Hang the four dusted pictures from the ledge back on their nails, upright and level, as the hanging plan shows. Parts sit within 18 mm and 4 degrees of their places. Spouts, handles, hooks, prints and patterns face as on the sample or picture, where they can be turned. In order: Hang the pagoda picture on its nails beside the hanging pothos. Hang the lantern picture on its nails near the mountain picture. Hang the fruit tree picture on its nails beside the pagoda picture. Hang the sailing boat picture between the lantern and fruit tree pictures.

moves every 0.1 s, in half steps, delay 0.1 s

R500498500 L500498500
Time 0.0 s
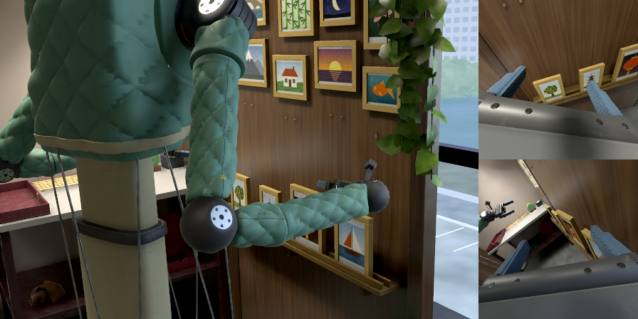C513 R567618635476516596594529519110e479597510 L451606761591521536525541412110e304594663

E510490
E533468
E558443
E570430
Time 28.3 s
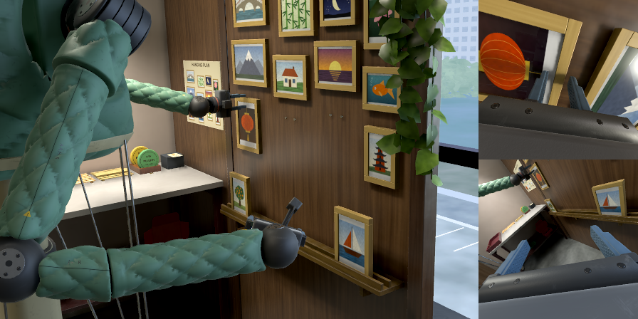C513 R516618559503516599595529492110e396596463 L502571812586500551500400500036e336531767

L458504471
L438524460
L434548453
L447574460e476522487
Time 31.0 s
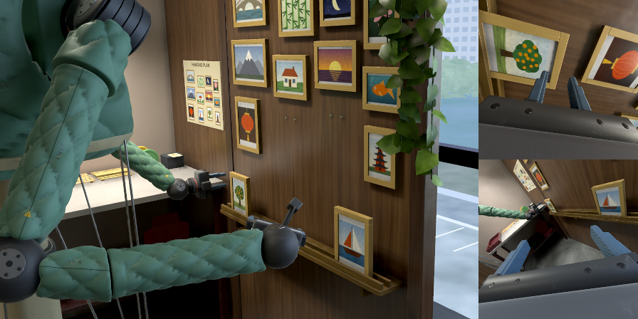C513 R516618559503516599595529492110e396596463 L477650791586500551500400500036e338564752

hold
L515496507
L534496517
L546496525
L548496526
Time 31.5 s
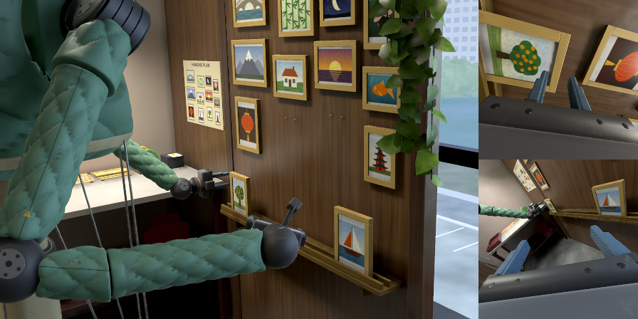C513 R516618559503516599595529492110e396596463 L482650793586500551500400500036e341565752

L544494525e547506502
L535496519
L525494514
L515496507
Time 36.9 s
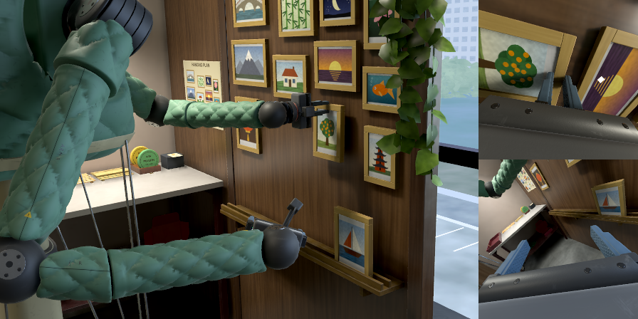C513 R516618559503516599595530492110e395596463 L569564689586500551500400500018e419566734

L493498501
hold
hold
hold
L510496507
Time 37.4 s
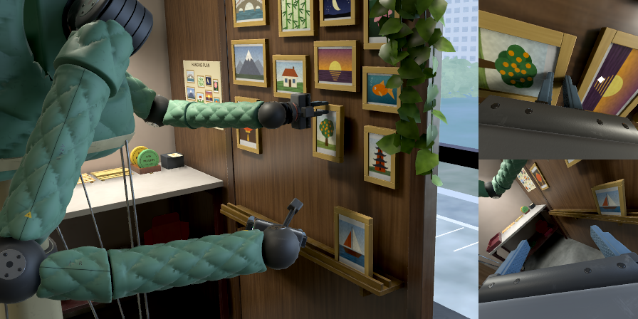C513 R516618559503516599595530492110e395596463 L569565689586500551500400500018e419566734

L520496514
L524496516
L520496514e517488497
L514496511
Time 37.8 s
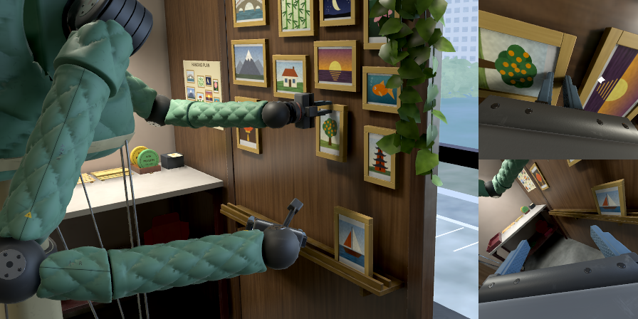C513 R516618559503516599595530492110e395596463 L573565692586500551500400500018e421565734

L508496509
L501500504
L503502506
L501508504
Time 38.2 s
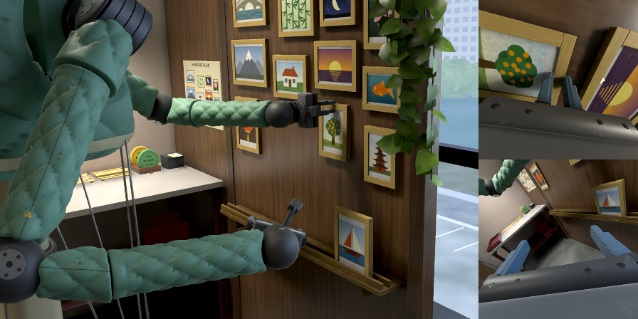C513 R516618559503516599595530492110e395596463 L575565693586500551500400500018e422564734

L501514504
L500516503
L497514503
L492506500
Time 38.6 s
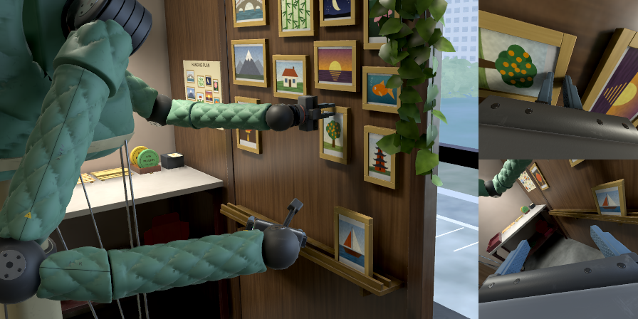C513 R516618559503516599595530492110e396596463 L575568693586500552500400500018e422566733

L489500497
L489500497
hold
hold
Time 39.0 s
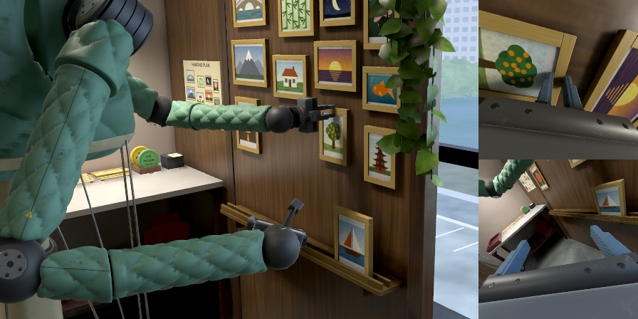C513 R516618559503516599595530492110e395596463 L575568693586499552499400500018e421566733

L489500497500500503518
hold
hold
hold
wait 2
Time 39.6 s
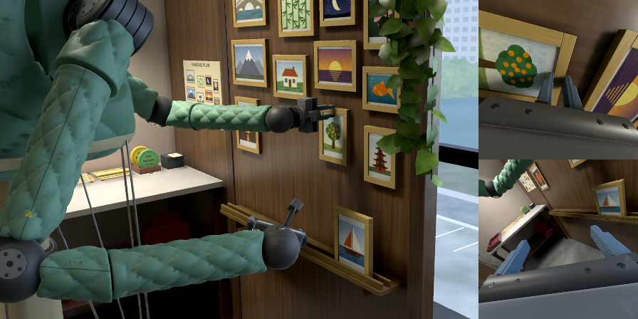C513 R516618559503516599595530492110e395596463 L575568693586499551499400500018e421566733

hold
hold
L489498494
L472498483
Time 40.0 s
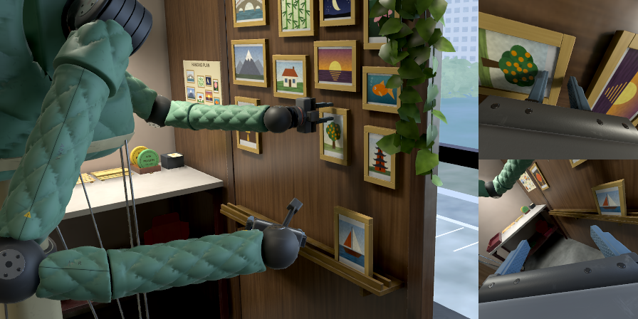C513 R516618559503516599595530492110e395596463 L573569692586500552500400500036e421566733

L454508467e483514500
L441524451e482524493
L447544443e486536480
L465566439e496544465
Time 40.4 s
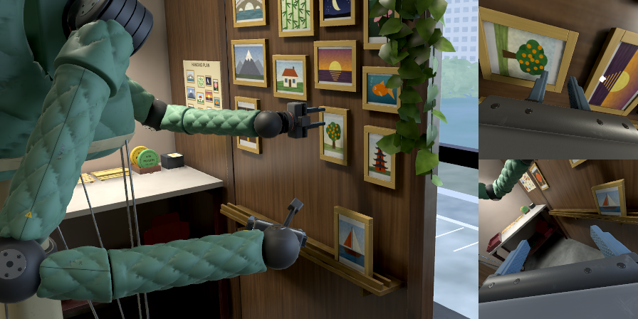C513 R516618559503516599595530492110e395596463 L564573684586500551500400500036e417569733

L487582440e508546453
L501588443e513544448
L505594445e515544444
L505590448e516540445
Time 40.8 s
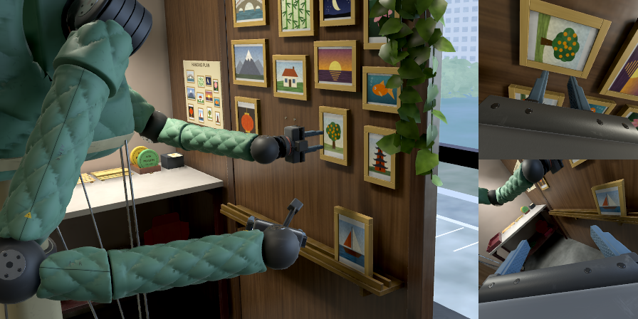C513 R516618559503516599595530492110e396596463 L562591672586500552500400500036e417579724

L503590449e516538445
L502592448e516538439
L503590446e518536438
L505590448e519534437
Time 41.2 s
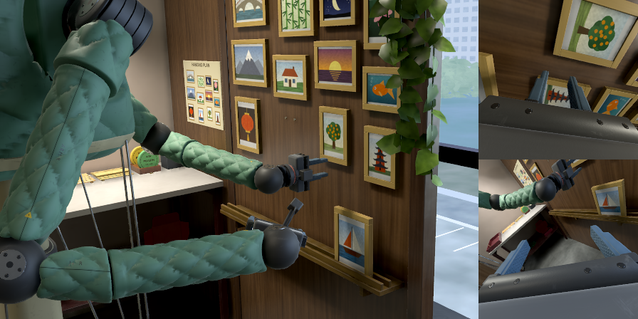C513 R516618559503516599595530492110e395596463 L563611660586500552500400500036e420587712

L506590446e521532432
L506590446e521530430
L505588448e521528430
L503584452e519526431
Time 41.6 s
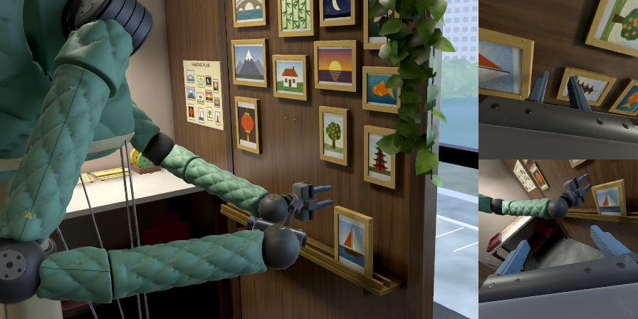C513 R516618559503516599595530492110e395596463 L565631649586500552500400499036e423594699

L502566462e516518439
L502552470e513514451
L500530480e512508466
hold
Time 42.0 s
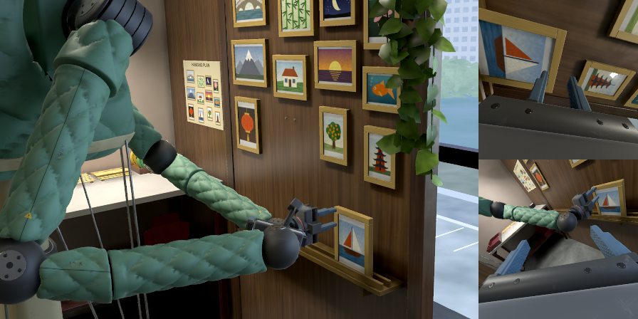C513 R516618559503516599595530492110e395596463 L567644641586500551500400499036e426599687

hold
hold
L497498500
L507498504
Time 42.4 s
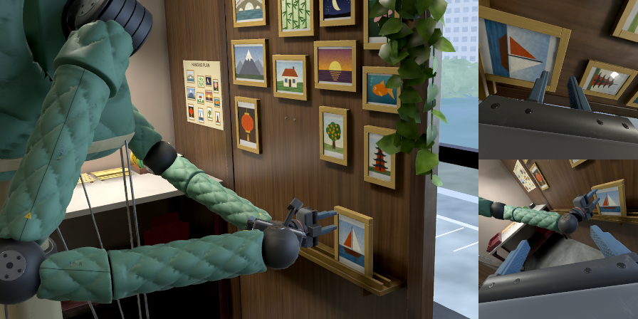C513 R516618559503516599595530492110e395596463 L566645641586500551500400500036e427599685

L522496514
L537496523
L544498530
L545496529
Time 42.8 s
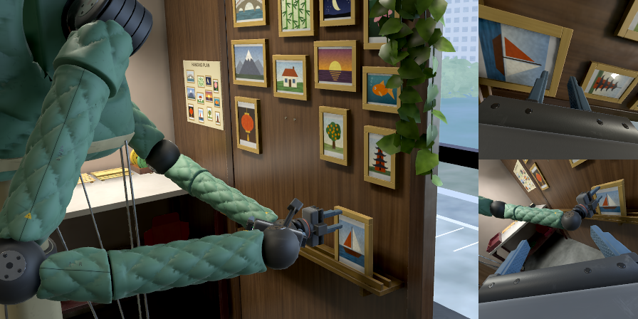C513 R516618559503516599595530492110e395596463 L572646644586500552500400500036e429598684

L539494526
L527496519e527484490
L517496514
L511494509
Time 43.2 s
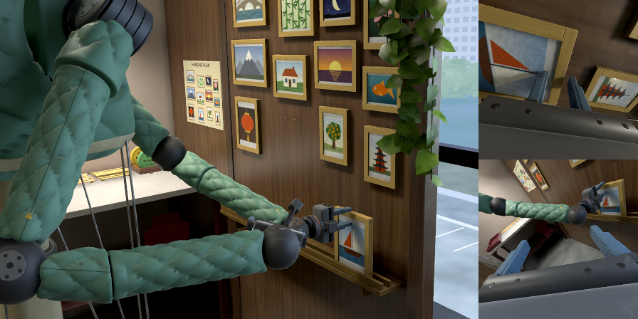C513 R516618559503516599595530492110e395596463 L580646649586500552500400500036e434595682

hold
hold
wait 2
L497496500499500499464
hold
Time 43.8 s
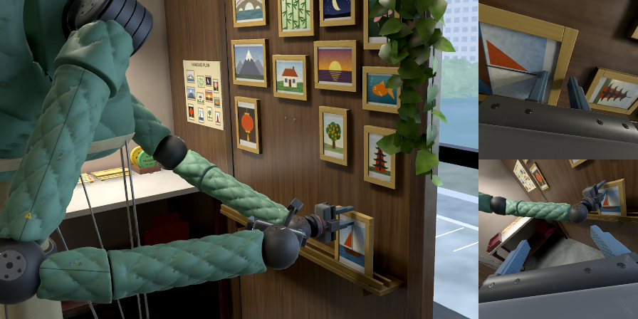C513 R516618559503516599595530492110e395596463 L581645650586500552500400500036e436594682

L497498500500500500500
hold
hold
hold
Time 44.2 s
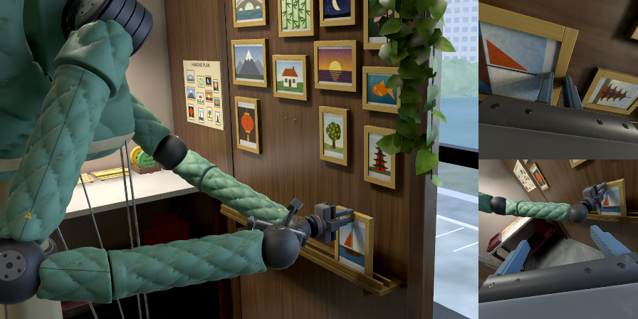C513 R516618559503516599595530492110e395596463 L581645650586500552500400500018e436594682

L499494501
L497476503
L494452506
L484428518
L474416534e482482562
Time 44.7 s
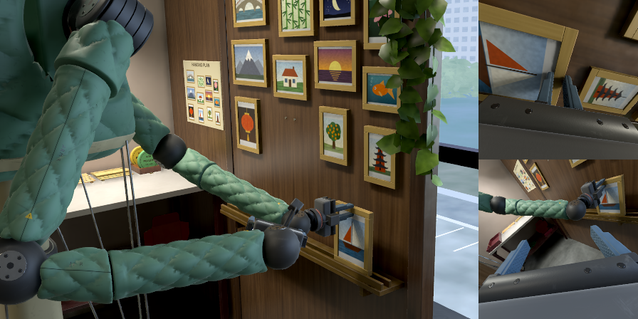C513 R516618559503516599595530492110e395596463 L581639650586501552501400500018e435594685

L465416551e475478575
L461422566e465478579
L455432574e459478579
L454436579e455476580
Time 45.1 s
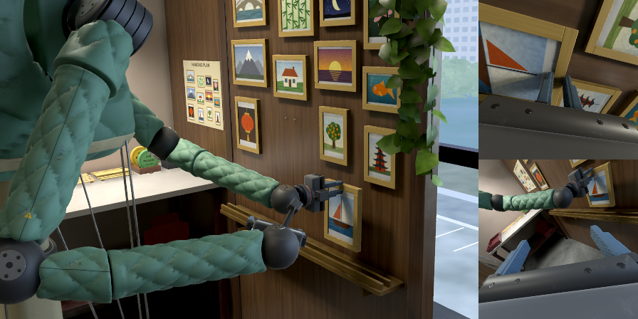C513 R516618559503516599595530492110e395596463 L574623662586501551501400501018e428590701

L452440580e452474574
L451442581e451472573
L450444583e448470570
L450446583e447470569
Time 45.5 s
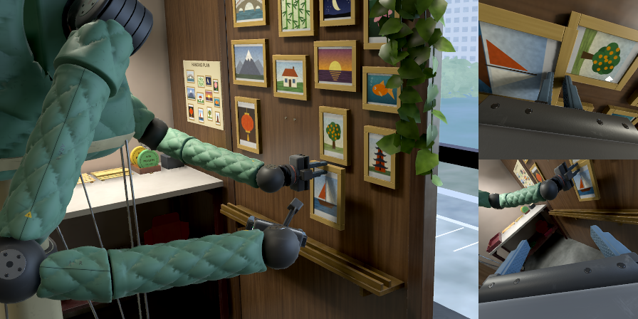C513 R516618559503516599595530492110e395596463 L564611679586501551501400500018e417584718

L452446583e447466566
L450446586e443464564
L451448581e443464559
L450446586e440460559
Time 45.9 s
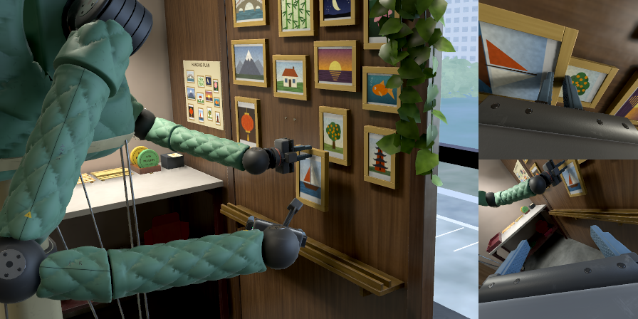C513 R516618559503516599595530492110e395596463 L554601696586501551501400500018e404577733

L450446586e441458557
L451448581e441456552
L451448584e439456549
L452446586e439452546
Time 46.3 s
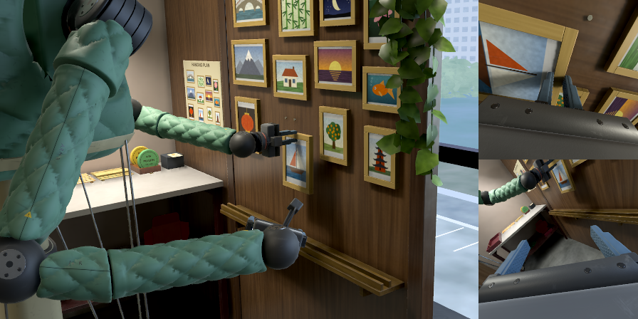C513 R516618559503516599595530492110e395596463 L543590714586501551501400500018e390568746

L457448587e442452543
L464448586e447454538
L474452587e456456532
L486458578e471462525
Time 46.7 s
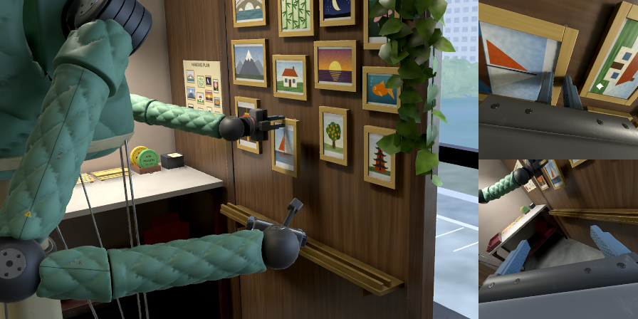C513 R516618559503516599595530492110e396596463 L535580733586501551500400500018e377558755

L496468562e486472517
L504478547e496482510
L505486523
hold
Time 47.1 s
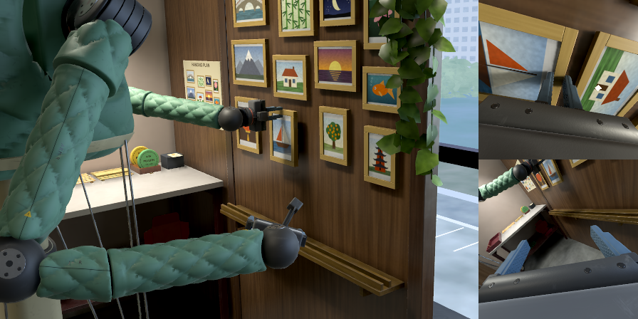C513 R516618559503516599595530492110e396596463 L535575746586500551500400500018e372551760

hold
hold
hold
L508496506
L521496513
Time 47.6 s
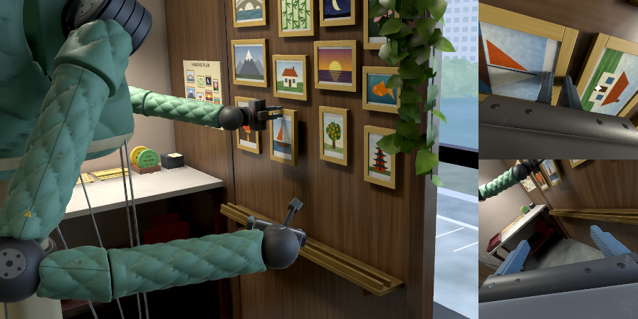C513 R516618559503516599595530492110e395596463 L536574746586500552500400500018e372551760

L525496514
L521496510
L515496510
L510496507
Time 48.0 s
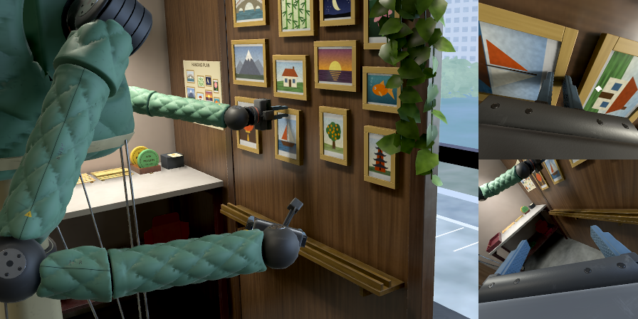C513 R516618559503516599595530492110e396596463 L541575749586500552500400500018e375551759

L504498504
L504500504
L504506504
L503514503e509502497
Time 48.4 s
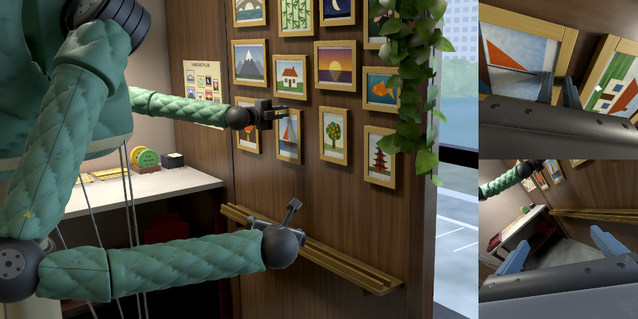C513 R516618559503516599595529492110e396596463 L541575749586500551500400500018e376552759

L501516501
L500514500
L494506497
L492504494
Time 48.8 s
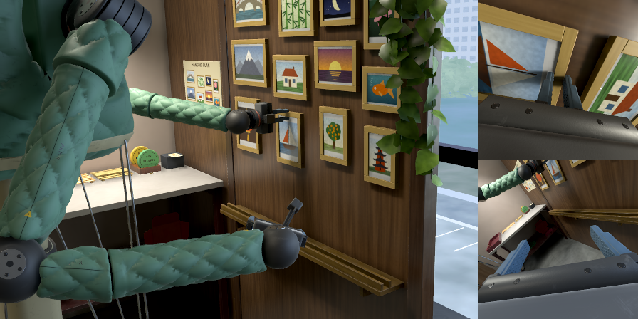C513 R516618559503516599595530492110e396596463 L541578749586499551499400500018e376553758

L490502493
hold
hold
hold
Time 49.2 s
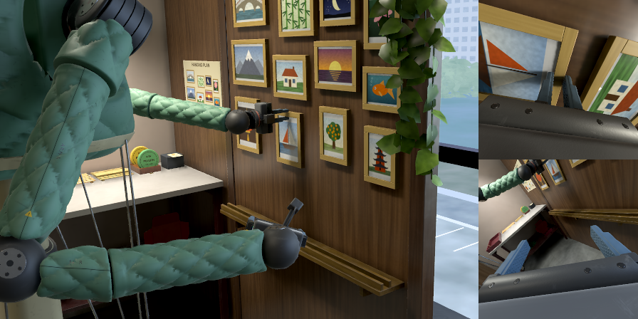C513 R516618559503516599595530492110e396596463 L541578749586499551499400500018e376553758

L492504494499500501518
hold
hold
hold
hold
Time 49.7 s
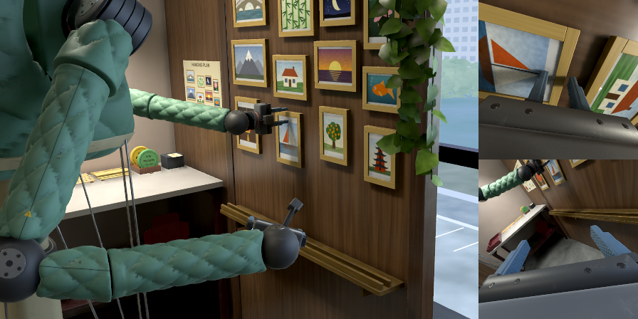C513 R516618559503516599595530492110e395596463 L540578749586500551500400500036e375553758

hold
L490498493
L472496483
L448500470e469500505
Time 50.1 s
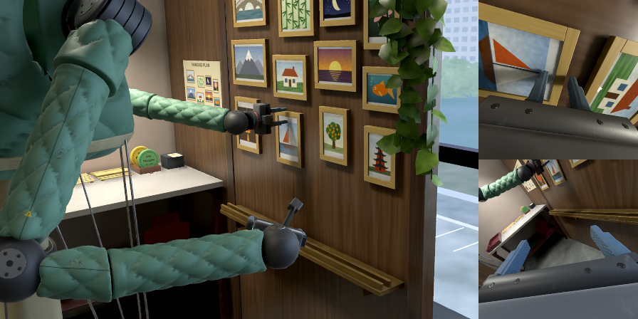C513 R516618559503516599595530492110e396596463 L539579748586500551500400500036e375553758

L428504458e455500505
L416512451e448508501
L410522448e441512496
L417528450e446516494
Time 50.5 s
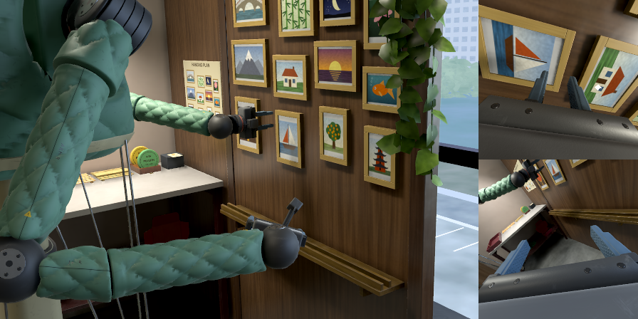C513 R516618559503516599595530492110e395596463 L523581739586500551500400500036e365553759

L426528452e453514492
L437528461e460512494
L451522470
L468514481
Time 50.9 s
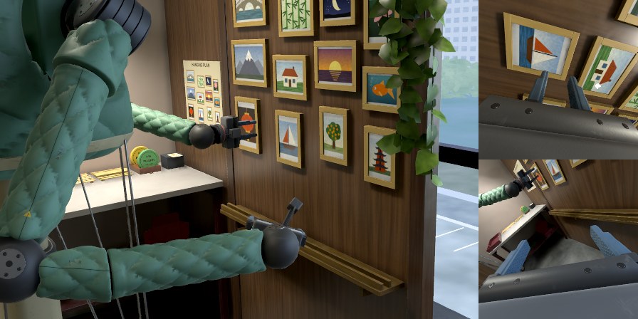C513 R516618559503516599595530492110e396596463 L509587730586500551500400500036e354556758

L486504491
hold
hold
L499496499
hold
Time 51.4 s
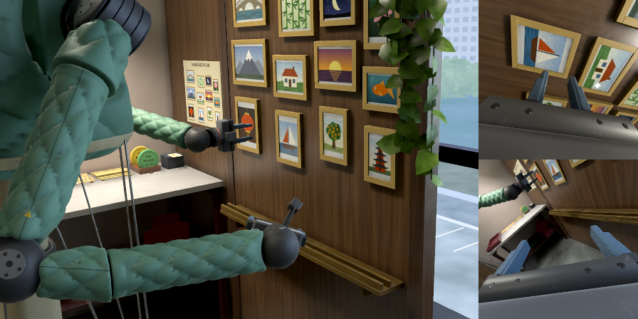C513 R516618559503516599595530492110e396596463 L506589728586500551500400500036e351557757

hold
L497496497
hold
hold
hold
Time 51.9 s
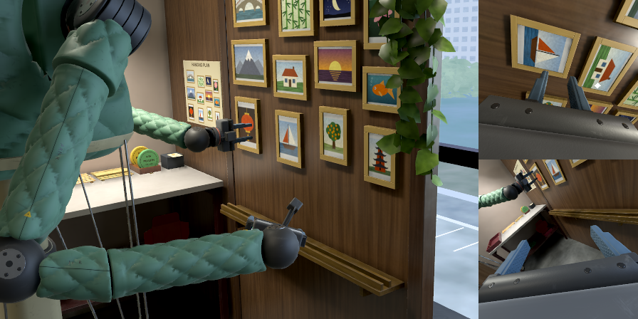C513 R516618559503516599595530492110e396596463 L506588728586500551500400500036e351557757

hold
hold
hold
hold
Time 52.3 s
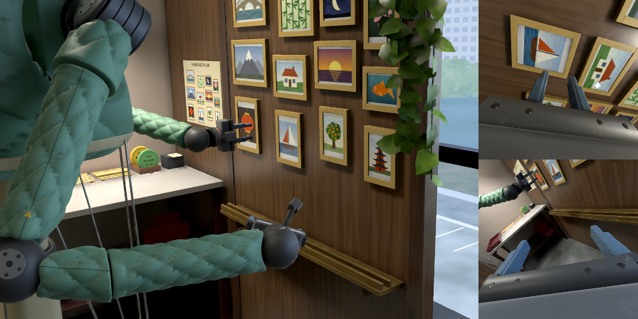C513 R516618559503516599595530492110e396596463 L506588728586500551500400500036e351557757

hold
hold
hold
hold
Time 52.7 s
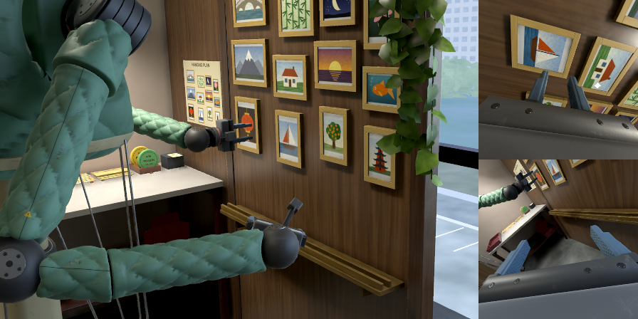C513 R516618559503516599595530492110e396596463 L506588728586500551500400500036e351557757

done
